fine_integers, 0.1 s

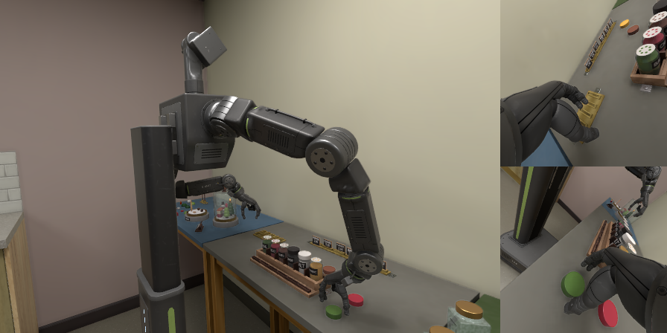R 269 -416 853, 0 0 -100, 0 100 0, 69, tips 13 -2 105, 20 79 106, 5 80 105, -8 34 55, -18 33 50. L 373 166 957, 0 0 -100, -87 50 0, 45, tips 13 -10 105, 20 -68 105, 6 -68 106, -9 -34 55, -18 -33 50. Base. Camera -328 -899 1341, 55 83 -11, 83 -56 -3
26869,-41574,85288,33,31391,0,6853,1267,-150,10485,2014,7940,10571,489,7986,10518,-813,3401,5537,-1793,3304,4980,37287,16603,95666,-15687,27184,-15,4512,1273,-1036,10460,2047,-6766,10529,558,-6849,10551,-873,-3374,5547,-1800,-3290,5002,0,0,0

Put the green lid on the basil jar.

26834,-41597,84704,42,31394,-6,6455,1267,150,10485,2014,7640,10571,489,7486,10518,-815,3409,5488,-1746,3303,4909,37291,16601,95666,-15692,27190,-41,4525,1265,-1009,10462,2038,-6695,10535,557,-6853,10548,-882,-3378,5563,-1770,-3244,4972,15,-20,-1
